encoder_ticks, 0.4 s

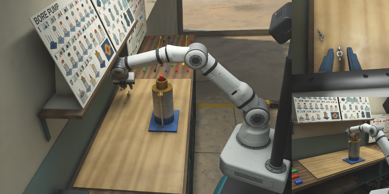R joints -20 38 65 -35 78 -85, 716 102 65, 21 -52 -83, -92 -39 1, 28. Torso joints 280. Base. Camera -178 1280 871, 48 -71 -51, -86 -51 -9
1824,2484,2790,1650,2931,1080,28,280,0,0,2048

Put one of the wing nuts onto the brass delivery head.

1831,2493,2800,1647,2912,1088,28,280,0,0,2048
